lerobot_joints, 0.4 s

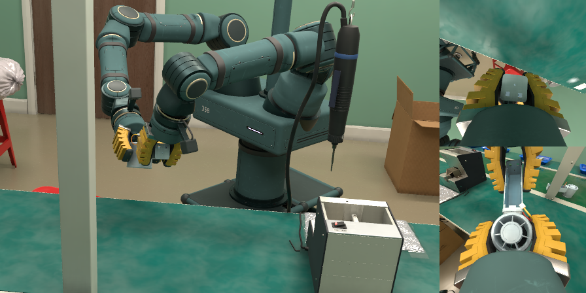R joints 7 78 46 76 15 13 72, 663 220 123, 26 90 -34, 96 -20 22, 51. L joints 35 59 50 56 140 -79 74, 686 300 152, 3 -37 -93, 93 -32 16, 27. Torso joints 7. Camera 1327 1143 615, -64 -67 -38, -74 67 7
{"right_j1.pos": 7.4, "right_j2.pos": 77.9, "right_j3.pos": 46.5, "right_j4.pos": 75.8, "right_j5.pos": 14.8, "right_j6.pos": 12.9, "right_j7.pos": 72.3, "right_grip.pos": 59, "left_j1.pos": 34.5, "left_j2.pos": 58.7, "left_j3.pos": 49.8, "left_j4.pos": 55.7, "left_j5.pos": 140.2, "left_j6.pos": -78.6, "left_j7.pos": 73.7, "left_grip.pos": 31, "t1.pos": 7.4}

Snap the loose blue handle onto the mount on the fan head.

{"right_j1.pos": 6.6, "right_j2.pos": 77.9, "right_j3.pos": 46.2, "right_j4.pos": 75.1, "right_j5.pos": 15.0, "right_j6.pos": 12.9, "right_j7.pos": 72.7, "right_grip.pos": 48, "left_j1.pos": 34.4, "left_j2.pos": 58.8, "left_j3.pos": 49.8, "left_j4.pos": 57.2, "left_j5.pos": 140.3, "left_j6.pos": -77.9, "left_j7.pos": 74.4, "left_grip.pos": 6, "t1.pos": 7.4}
